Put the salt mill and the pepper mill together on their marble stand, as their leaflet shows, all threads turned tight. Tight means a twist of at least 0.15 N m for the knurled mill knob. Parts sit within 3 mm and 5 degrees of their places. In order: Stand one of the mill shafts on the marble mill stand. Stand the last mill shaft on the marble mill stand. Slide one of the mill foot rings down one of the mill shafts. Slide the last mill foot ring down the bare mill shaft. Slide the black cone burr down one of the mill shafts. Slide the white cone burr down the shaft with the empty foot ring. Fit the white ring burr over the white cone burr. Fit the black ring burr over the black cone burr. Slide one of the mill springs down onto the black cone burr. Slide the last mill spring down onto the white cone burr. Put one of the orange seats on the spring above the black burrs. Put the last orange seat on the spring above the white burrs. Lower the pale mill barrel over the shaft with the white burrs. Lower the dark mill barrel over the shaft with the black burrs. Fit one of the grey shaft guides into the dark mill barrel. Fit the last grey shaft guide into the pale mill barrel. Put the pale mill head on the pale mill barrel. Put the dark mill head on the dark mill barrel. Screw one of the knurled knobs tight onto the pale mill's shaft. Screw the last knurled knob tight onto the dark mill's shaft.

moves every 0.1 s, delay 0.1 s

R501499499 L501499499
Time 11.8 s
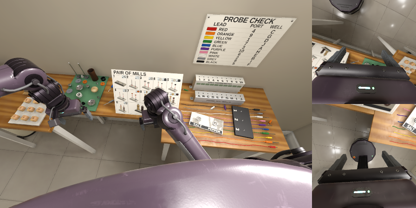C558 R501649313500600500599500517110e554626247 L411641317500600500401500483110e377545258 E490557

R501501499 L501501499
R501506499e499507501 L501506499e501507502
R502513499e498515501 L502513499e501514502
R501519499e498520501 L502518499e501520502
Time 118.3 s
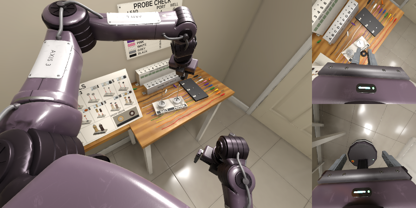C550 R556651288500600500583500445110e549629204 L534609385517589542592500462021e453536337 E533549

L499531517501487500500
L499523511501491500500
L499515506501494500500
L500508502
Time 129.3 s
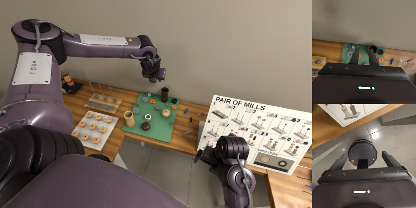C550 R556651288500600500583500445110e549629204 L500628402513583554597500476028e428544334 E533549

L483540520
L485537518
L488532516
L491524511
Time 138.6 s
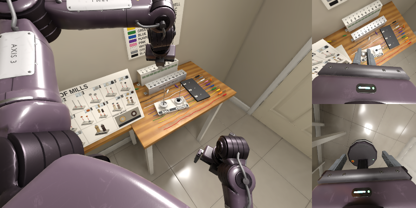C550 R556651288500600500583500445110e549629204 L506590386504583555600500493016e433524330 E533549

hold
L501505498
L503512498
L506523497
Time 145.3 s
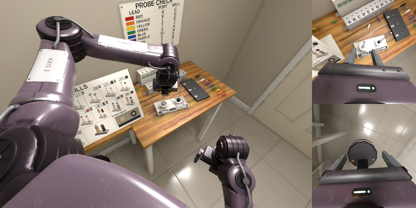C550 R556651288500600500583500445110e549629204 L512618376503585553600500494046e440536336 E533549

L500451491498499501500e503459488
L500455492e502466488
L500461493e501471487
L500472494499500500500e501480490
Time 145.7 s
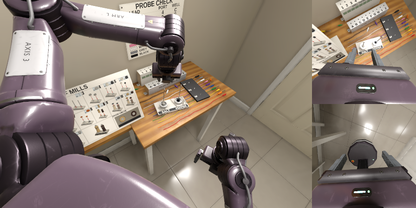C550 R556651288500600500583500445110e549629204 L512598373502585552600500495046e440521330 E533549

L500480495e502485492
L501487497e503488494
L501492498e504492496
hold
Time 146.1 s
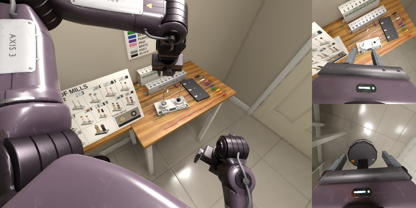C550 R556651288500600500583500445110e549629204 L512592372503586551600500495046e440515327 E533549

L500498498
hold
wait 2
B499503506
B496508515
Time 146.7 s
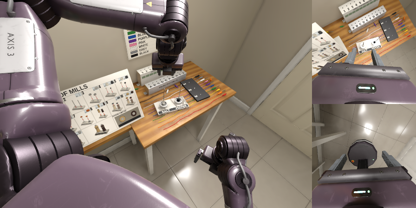C550 R555651288500600500583500445110e549629204 L511592372502586551600500495046e439515327 E533549

B493514526
B491520537
B489525547
B486530555
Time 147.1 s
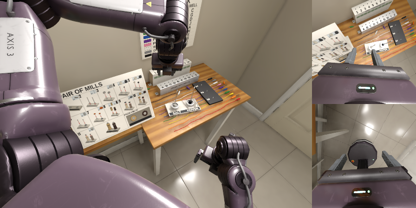C550 R555651288500600500583500445110e548629204 L511592372502586551600500495046e438515327 E533549

B484533562
B482536568
L499499498 B481538573
L499499498500500500500 B480539576
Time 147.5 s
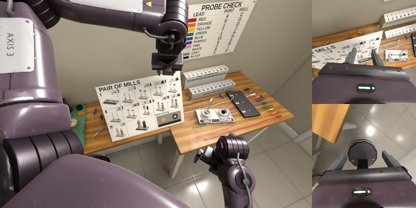C550 R555651288500600500583500445110e549629203 L511592372502586551600500495046e439515327 E533549

B479540578
B479540578
B480539575
B481537572
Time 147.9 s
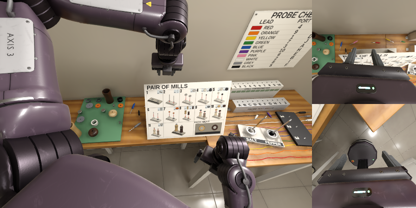C550 R556651288500600500583500445110e550629203 L511592372502586551600500495046e440515326 E533549

B483535566
B485532561
B487528553
B489523544
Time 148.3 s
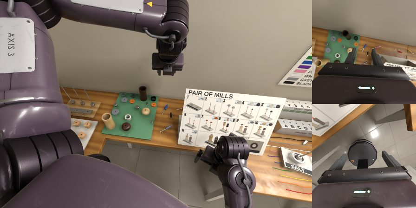C550 R556651288500600500583500445110e550629203 L512592372503586551600500495046e441515327 E533549

B491518534
B494513524
B497507513
hold
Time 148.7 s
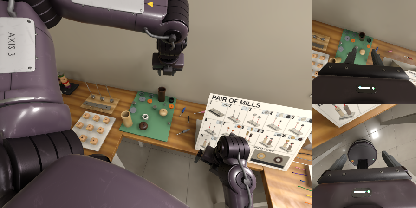C550 R557651288500600500583500445110e551629204 L512592372503586551600500495046e441515327 E533549

hold
hold
hold
hold
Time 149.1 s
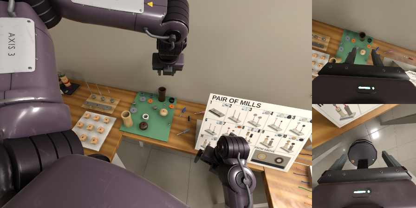C550 R555651288500600500583500445110e549629204 L511592372502586551600500495046e439515327 E533549

hold
hold
hold
hold
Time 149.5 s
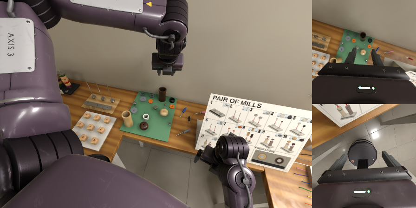C550 R556651288500600500583500445110e550629204 L512592372502586551600500495046e440515327 E533549

hold
L500504503
L500510509
L500518518
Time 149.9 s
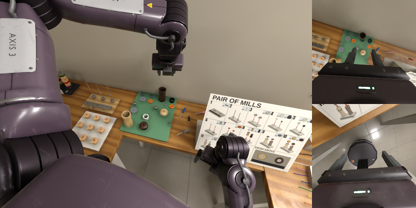C550 R556651288500600500583500445110e549629204 L512594374502586551600500495046e440516328 E533549

L501526525499500500500
L500534528
L497539527499499500500e506527514
L492542521e499535514
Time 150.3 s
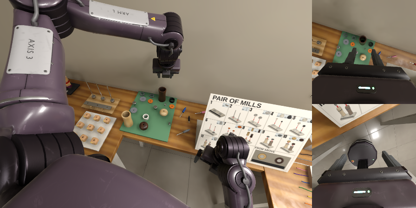C550 R556651288500600500583500445110e549629204 L511609386502587549600500496046e443525333 E533549

L488544513499500500500e494535511
L484544502499500499500e488533507
L480543491499499499500e484527503
L477540481
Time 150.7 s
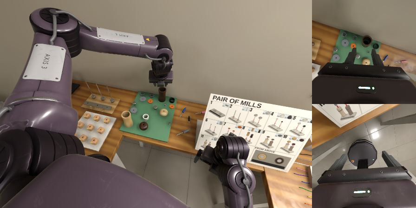C550 R556651288500600500583500445110e549629203 L504629388502588547600500497046e438538336 E533549

L476536475499500500500e480521498
L475533470e477522496
L476529468e477518494
L478525469499499500500e481515494
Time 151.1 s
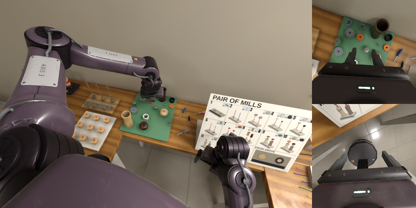C550 R556651288500600500583500445110e549629204 L493644377501589547600500497046e427547334 E533549

L481522472e482517493
L485516478
L489510485
L494506491
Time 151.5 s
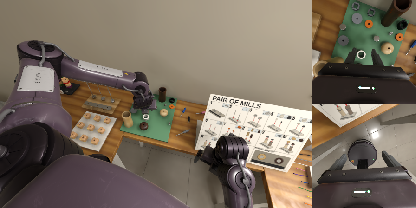C550 R556652288500600500583500445110e550629204 L487653368501589546600500498046e421553331 E533549

L497503493
L499501496
hold
hold
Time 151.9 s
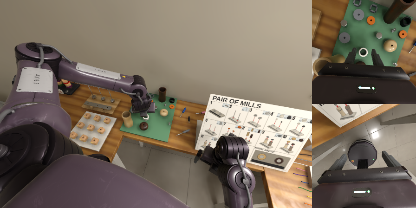C550 R556652288500600500583500445110e550629204 L486654366501589546600500498046e420553331 E533549

hold
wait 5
L500504499
L500510499
L500516498
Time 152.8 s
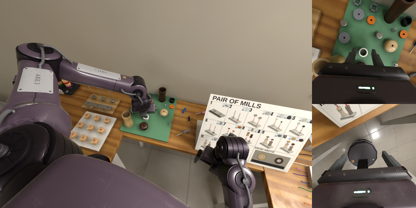C550 R556652288500600500583500445110e550629204 L486656366501589546600500498046e421554331 E533549

L500520498
L500518499e503512502
L500513498500500500484e501511501
L500508498
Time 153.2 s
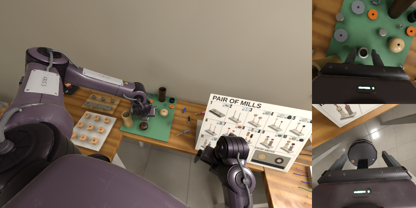C550 R556651288500600500583500445110e550629204 L485664366501589545600500498046e422558332 E533549

L501504499
hold
hold
hold
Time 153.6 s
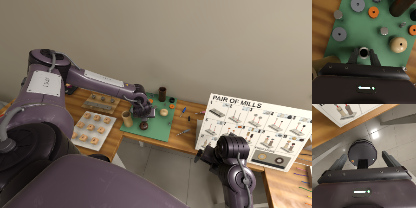C550 R556651288500600500583500445110e550629204 L486665366501589545600500498034e423558332 E533549

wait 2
L500492499
L500484499
L503476503
L506471509
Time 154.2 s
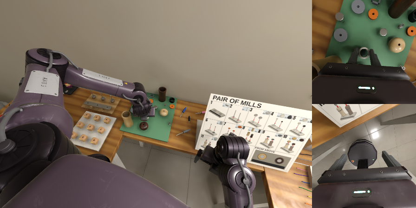C550 R556651288500600500583500445110e550629204 L486661366501589545600500498034e421556331 E533549

L512470519
L517471529500501500500
L520470535
L521468535e522488510
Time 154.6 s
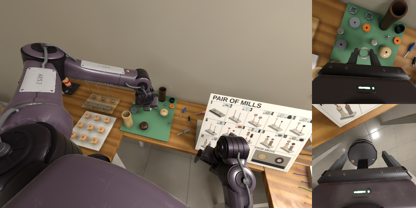C550 R556651288500600500583500445110e550629204 L492648377502589545600500497034e425553333 E533549

L521465532e523484508
L520461529501501500500e521486507
L519458525
L518456520500501500500
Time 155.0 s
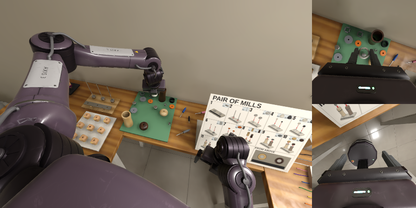C550 R556651288500600500583500445110e549629204 L500632391502589545600500496034e434546336 E533549

L516452512
L513450502500501500500e512480500
L508450490e507471496
L504451480501501500500e502465492
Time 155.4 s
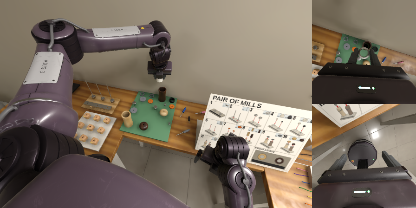C550 R556651288500600500583500445110e549629203 L507611395503589545600499495034e438536335 E533549

L501457476e498466489
L499464475500501501500e498471489
L499474479e499477490
L499483485e500482492
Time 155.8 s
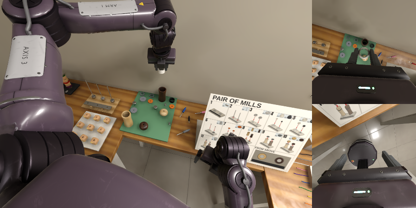C550 R556651288500600500583500445110e549629204 L507594386503589546600500493034e436523331 E533549

L499490491e501487494
L500493494e501492496
L500496496e501497499
Le501499500
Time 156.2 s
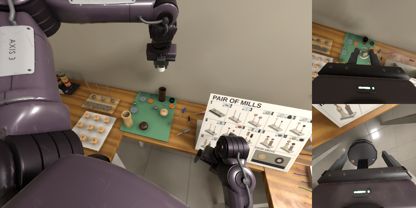C550 R556651288500600500583500445110e549628204 L507590383503589546600500493034e435519328 E533549

hold
hold
hold
B501497494
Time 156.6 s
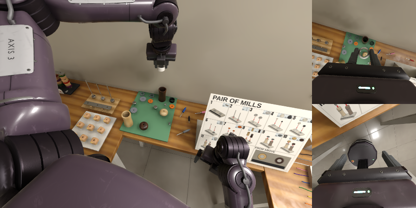C550 R556651288500600500583500445110e549629204 L507590382503589546600500493034e435519328 E533549

B504491484
B506484473
B508477463
B510472453
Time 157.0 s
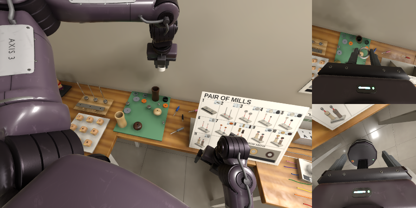C550 R557651288500600500583499445110e551629203 L508590382503589545600500493034e438519328 E533549

B511467444
L500499498500500500500 B512463436
B513459431
B514457427
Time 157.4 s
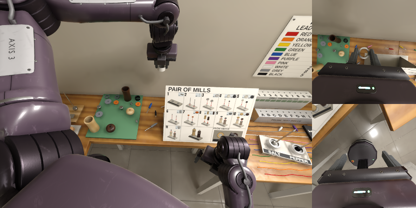C550 R556651288500600500583500445110e550629203 L507590382503589545600500493034e436519328 E533549

B514455424
B515454422
B515455423
B514456426
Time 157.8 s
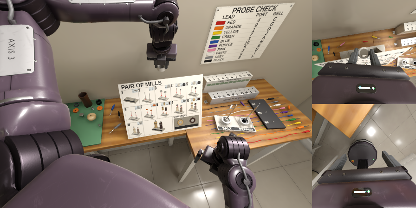C550 R555651288500600500583500445110e549629203 L507590382503589545600500493034e435519328 E533549

B513458430
L498498497 B512462436
B511466442
B510471450
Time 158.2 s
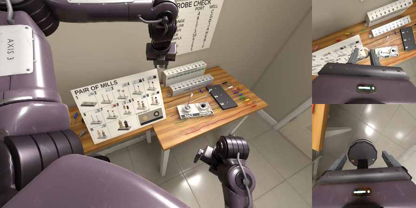C550 R555651288500600500583500445110e549629204 L506590382503589545600500493034e434519328 E533549

B508477460
B506483470
B504489481
B502495492
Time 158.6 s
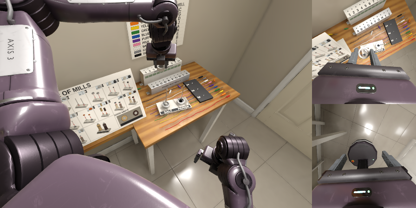C550 R555651288500600500583500445110e548629204 L506590382503589545600500493034e434519328 E533549

hold
hold
hold
hold
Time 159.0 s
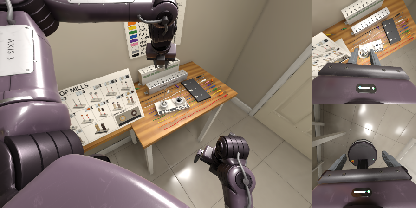C550 R556651288500600500583500445110e550629204 L507590382503589545600500493034e436519328 E533549

hold
hold
hold
hold
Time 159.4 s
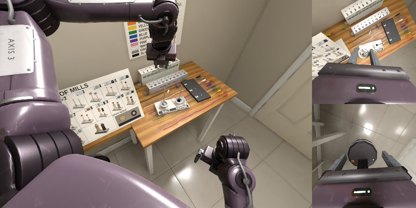C550 R556651288500600500583500445110e549629204 L507590382503589545600500493034e435519328 E533549

hold
L502505499
L504512500
L505523501
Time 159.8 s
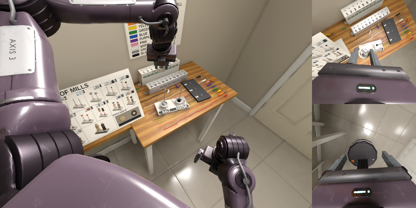C550 R556651288500600500583500445110e550629204 L507593383503589545600500493034e436520329 E533549

L507532503
L508539504
L509542504500501500500
L508538502
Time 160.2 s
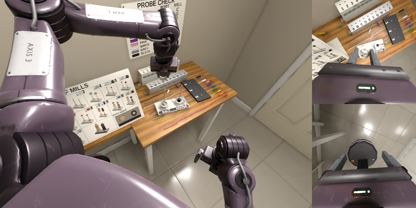C550 R556651288500600500583500445110e549629204 L511610385503589545600500493034e441527333 E533549

L506530501e509518508
L504522500e506515506
L503515500e505510504
L502508500
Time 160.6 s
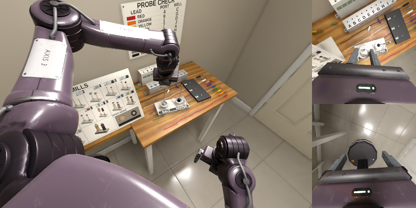C550 R556651288500600500583500445110e549629204 L513621386503589545600500492034e444533335 E533549

L501503499
L500501498
hold
hold
